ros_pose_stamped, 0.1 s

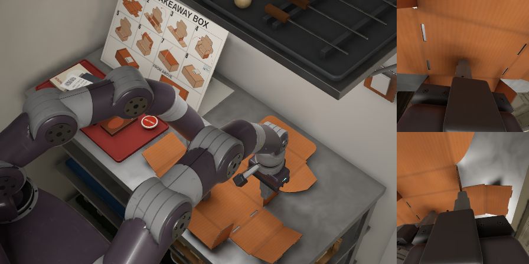R 581 -116 74, 7 0 -100, 0 -100 0, 0. L 494 21 15, -4 -12 -99, -1 -99 12, 0. Base. Camera -163 -623 1311, 46 47 -75, 71 -70 0
right_pose: {position: {x: 0.5808, y: -0.1158, z: 0.0743}, orientation: {x: -0.999, y: 0.001, z: -0.034, w: 0.002}}
right_gripper: {position: 0.0000}
left_pose: {position: {x: 0.4936, y: 0.0212, z: 0.0151}, orientation: {x: 0.998, y: -0.004, z: -0.019, w: 0.060}}
left_gripper: {position: 0.0000}
base: {forward: 0.0000, left: 0.0000, turn_left: 0.000}

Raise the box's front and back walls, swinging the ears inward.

right_pose: {position: {x: 0.5633, y: -0.1151, z: 0.0648}, orientation: {x: -0.999, y: 0.001, z: -0.040, w: 0.002}}
left_pose: {position: {x: 0.4929, y: 0.0210, z: 0.0046}, orientation: {x: 0.998, y: -0.004, z: -0.025, w: 0.060}}
base: {forward: 0.0001, left: 0.0000, turn_left: 0.000}
